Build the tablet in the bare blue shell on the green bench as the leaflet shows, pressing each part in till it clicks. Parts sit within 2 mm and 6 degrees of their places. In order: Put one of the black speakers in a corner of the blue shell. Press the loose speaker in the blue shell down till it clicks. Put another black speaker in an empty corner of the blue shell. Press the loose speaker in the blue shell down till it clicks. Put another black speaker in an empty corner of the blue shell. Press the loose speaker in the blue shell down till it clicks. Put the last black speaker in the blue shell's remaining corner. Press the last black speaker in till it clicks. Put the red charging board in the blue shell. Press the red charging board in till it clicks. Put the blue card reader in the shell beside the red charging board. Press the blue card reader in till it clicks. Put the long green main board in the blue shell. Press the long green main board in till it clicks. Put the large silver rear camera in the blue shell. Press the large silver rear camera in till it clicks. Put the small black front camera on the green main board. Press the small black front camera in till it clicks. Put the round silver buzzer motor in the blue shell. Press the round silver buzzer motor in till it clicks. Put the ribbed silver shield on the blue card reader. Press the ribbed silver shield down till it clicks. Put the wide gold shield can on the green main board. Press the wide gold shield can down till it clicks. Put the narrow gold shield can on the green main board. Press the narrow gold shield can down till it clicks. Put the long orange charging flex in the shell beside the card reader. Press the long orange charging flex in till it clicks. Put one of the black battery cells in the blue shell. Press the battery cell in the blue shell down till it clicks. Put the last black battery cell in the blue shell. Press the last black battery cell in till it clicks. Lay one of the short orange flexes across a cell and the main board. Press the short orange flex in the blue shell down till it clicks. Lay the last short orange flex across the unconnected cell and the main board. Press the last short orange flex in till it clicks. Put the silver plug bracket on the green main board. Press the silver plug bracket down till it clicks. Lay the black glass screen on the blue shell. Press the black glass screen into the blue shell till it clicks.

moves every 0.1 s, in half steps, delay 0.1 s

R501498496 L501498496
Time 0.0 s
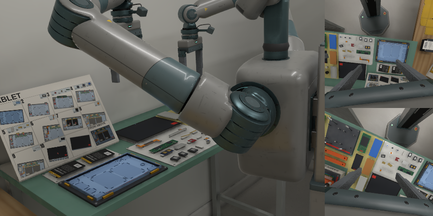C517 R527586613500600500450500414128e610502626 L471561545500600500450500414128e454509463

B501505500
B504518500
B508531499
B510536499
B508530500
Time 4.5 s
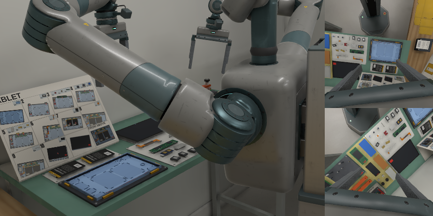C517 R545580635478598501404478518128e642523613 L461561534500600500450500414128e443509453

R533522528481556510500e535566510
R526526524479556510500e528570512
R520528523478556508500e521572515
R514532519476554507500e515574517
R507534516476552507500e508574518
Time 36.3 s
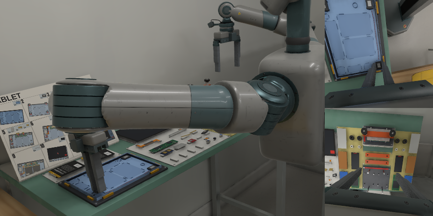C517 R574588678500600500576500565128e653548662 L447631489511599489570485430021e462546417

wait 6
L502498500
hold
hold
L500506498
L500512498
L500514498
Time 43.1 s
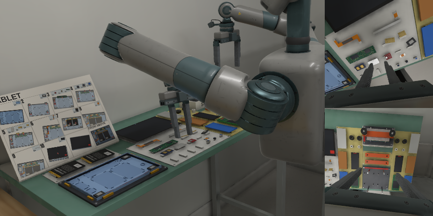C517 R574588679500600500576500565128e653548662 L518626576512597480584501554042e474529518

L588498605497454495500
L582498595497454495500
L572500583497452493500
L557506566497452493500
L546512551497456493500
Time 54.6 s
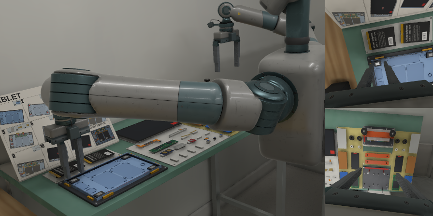C517 R574588678500600500576500565128e653548662 L426628517500600500576500565038e455542438

L603492565500548500500
L615498574500550500500
L624498578500550500500
L628498579500550498500
L628498579500550498500e496484585
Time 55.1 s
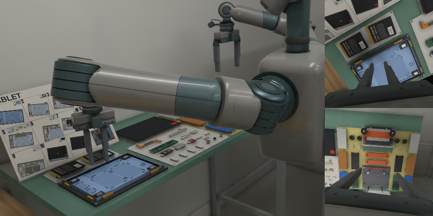C517 R574588678500600500576500565128e653548662 L447626531499600500593501537038e454539449

L626500578500550498500e500484596
L626498578500550498500e503484601
L626498578500550498500e506488606
L626498578500550498500e510490613
L628500579502550498500e516492616
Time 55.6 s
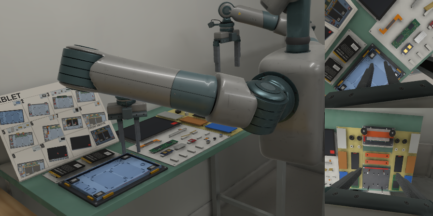C517 R574588679500600500576500565128e653548662 L472626547499600499600501503038e455535470

L628500579502550498500
L628500579502550498500
L626498578500550500500
L626498578500550500500
L619498575500550498500e545502622
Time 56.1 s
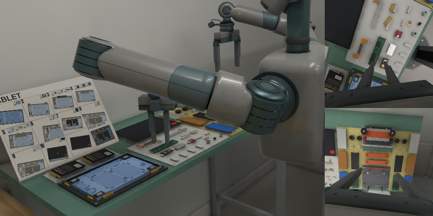C517 R574588679500600500576500565128e653548662 L500626565499600500594501465038e461534495

L610500569500550498500
L594504557502550498500
L578508545502548498500
L554514532502538498500
L537516520500528500500
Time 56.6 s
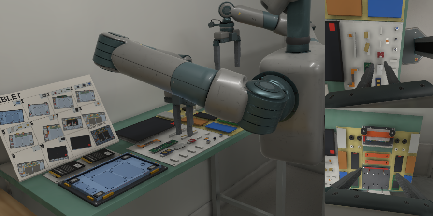C517 R574588679500600500576500565128e653548662 L517627577500600500578500438038e468536513

L520512511500516500500
hold
hold
hold
hold
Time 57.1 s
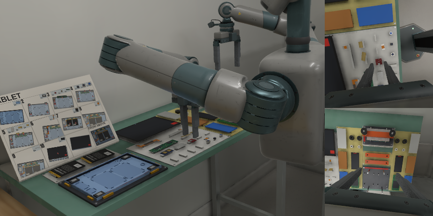C517 R574588678500600500576500565128e653548662 L521629579500600500572500431038e469537516

hold
hold
hold
hold
L499498496
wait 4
L506512501
L509524506
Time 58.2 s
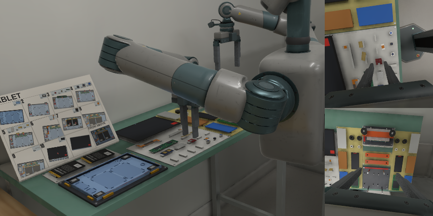C517 R574588678500600500576500565128e653548662 L520629579500600500572500431038e469537516

L509528506
L505524503
L502518498
hold
hold
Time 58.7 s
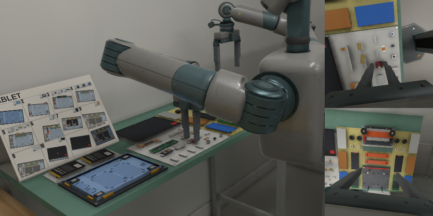C517 R574588679500600500576500565128e653548662 L522634580500600500572500431038e470540518

L500502498
hold
L500500498502500500476
hold
hold
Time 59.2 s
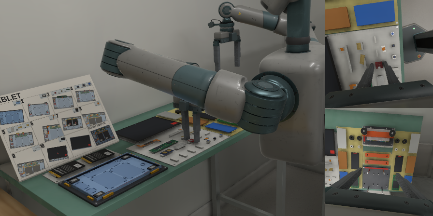C517 R574588679500600500576500565128e653548662 L522635580500600500572500431025e470541518

hold
hold
hold
L501476496
L497458493
L487448483
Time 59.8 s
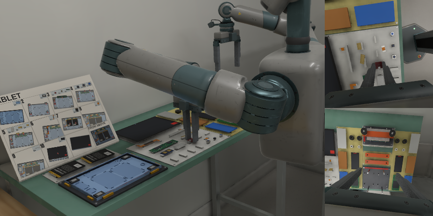C517 R574588679500600500576500565128e653548662 L521632580500600501572501431025e470539517

L472454467e485472458
L450468446498502500500e469480434
L430482428e457490413
L415494410e448500391
L403498399e447506376
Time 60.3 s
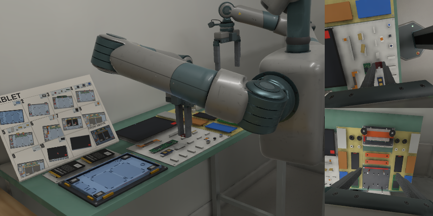C517 R574588678500600500576500565128e653548662 L511627569500600500572500430025e463535503

L398498394500500500500e451508365
L396498392e457512358
L396498392e465514357
L396498392e473516357
L397500390e482518357
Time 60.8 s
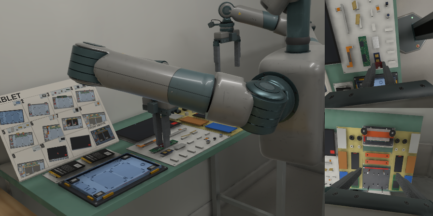C517 R574588678500600500576500565128e653548662 L490626548500600501572500430025e455537474

L395500389e490522359
L395500391e497524362
L395500391498502500500e503524362
L395498391e510528369
L396498392e516524377
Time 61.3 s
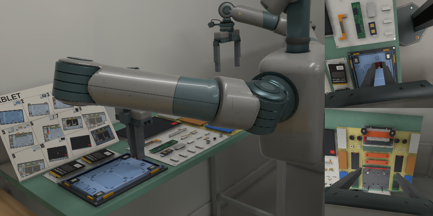C517 R574588678500600500576500565128e653548662 L469627527501600501571500430025e454542444

L395498389500500502500e522528380
L396500392e526526391
L402500397e527524405
L410502405
L423512420
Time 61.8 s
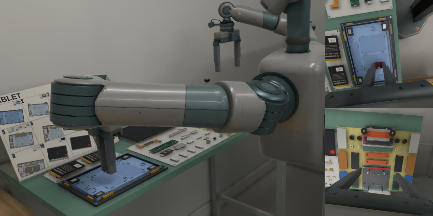C517 R574588678500600500576500565128e653548662 L449627506501600501571500430025e459547422

L437522433498502502500
L455526451
L470524467
hold
hold
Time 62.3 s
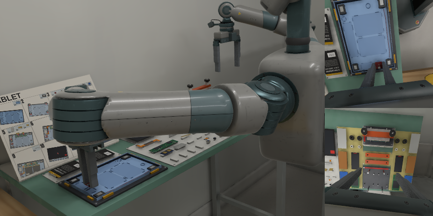C517 R574588678500600500576500565128e653548662 L439631497500600500570500429025e461551415

L499502496
L500500498
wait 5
L502498500
hold
hold
L502508500
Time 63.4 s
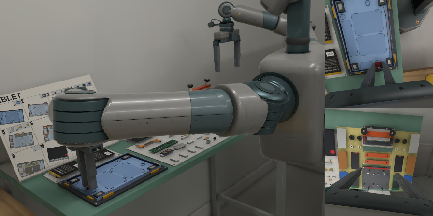C517 R574588678500600500576500565128e653548662 L439631497500600500570500429025e461551415

L502518500
L502520498
L502514498
L502508498502500500500
L502502498502500500510
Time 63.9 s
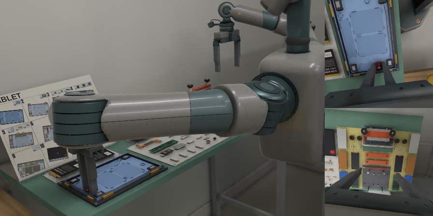C517 R574588678500600500576500565128e653548662 L439635497500600500570500429025e461553416

L502500498502500500506
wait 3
L500498498
hold
hold
L500484498
L502474498500500500469
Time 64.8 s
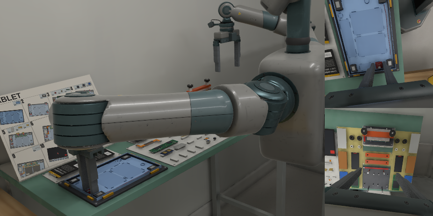C517 R574588678500600500576500565128e653548662 L439635497500600500570500429031e461553415

L502474500
hold
hold
L500498498
L500506498
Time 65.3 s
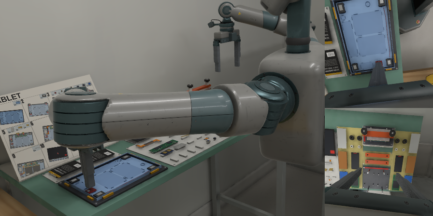C517 R574588678500600500576500565128e653548662 L439631497500600500570500429000e461552415

L500518498
L502528498e494506511
L502532498e494506511
L502524498
hold
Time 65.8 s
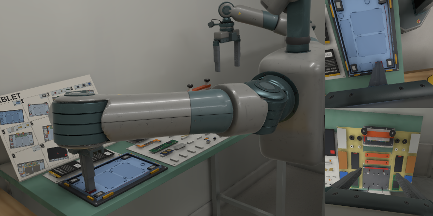C517 R574588678500600500576500565128e653548662 L439634497500600500570501429000e461552416

hold
hold
hold
hold
L502490498
L506464501500496498540
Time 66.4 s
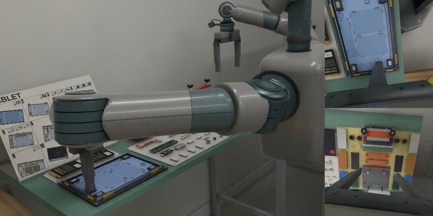C517 R574588678500600500576500565128e653548662 L439634497499600500570501429000e461552416

L521450517500484498540
L539446535500468500540
L563462557500452500516e486466548
L582480577500440500500e479466569
L593492590500432500500e475466587
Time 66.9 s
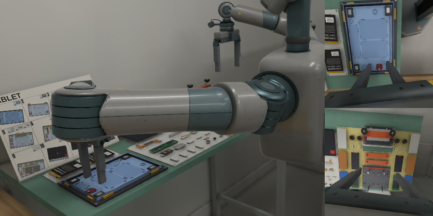C517 R574588678500600500576500565128e653548662 L447627505500600500585500447056e459547421

L598498595500430498500e475468599
L600498597502428498500
L602498598502428498500
L602498596502428500500
L602498596500428500500e489468628
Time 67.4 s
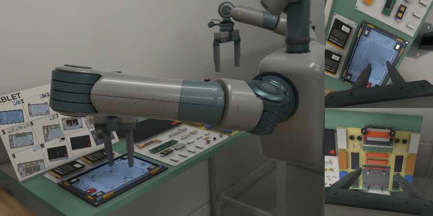C517 R574588678500600500576500565128e653548662 L467626525500600500600500494056e455541443

L602500596500428498500e496468634
L602500598502428498500e502468633
L600500595502428498500e510472635
L599498593502428500500
L590500585502428500500
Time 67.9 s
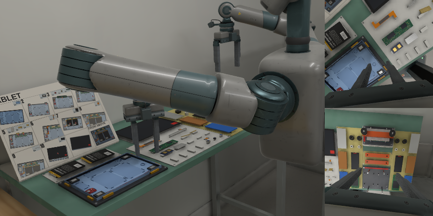C517 R574588679500600500576500565128e653548662 L485627543500600500593500538056e455534470

L577502572502432500500
L556510553502444498500
L538514535502460498500
L521514517500476498500
hold
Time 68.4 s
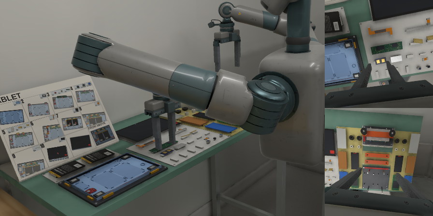C517 R574588679500600500576500565128e653548662 L498628555500600500571500571056e459532486

hold
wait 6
L501498496
hold
hold
L496512501
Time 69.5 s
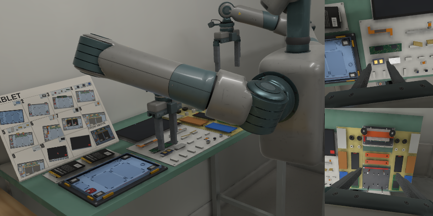C517 R574588678500600500576500565128e653548662 L499629556500600500568500573056e459533486

L491524504
L491530504e497516512
L493526503
L498516500
L500510498
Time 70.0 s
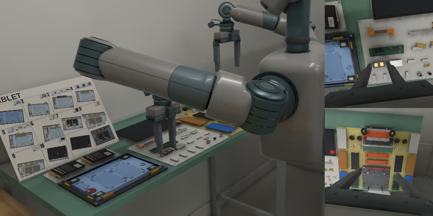C517 R574588679500600500576500565128e653548662 L497634557500600500568500573056e458535488

hold
hold
L500500498
L500500498502500500476
hold
hold
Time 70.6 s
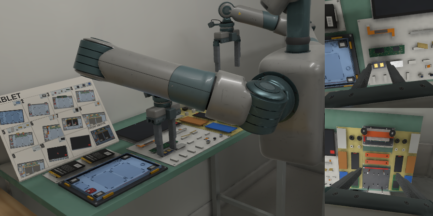C517 R574588679500600500576500565128e653548662 L497635557500600500568500573046e458535488

L500498498500500500500
hold
hold
hold
L499480496
L495462493500502500500
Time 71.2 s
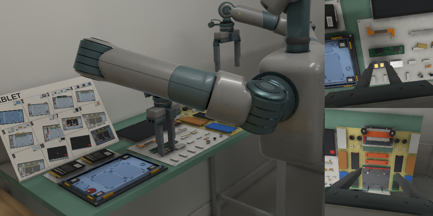C517 R574588679500600500576500565128e653548662 L497634557500600500568500573045e458535488

L479452481500516500500
L460454467500532502500
L434470445500550502500
L411484430500562502500
L395494416498568502500e478526385
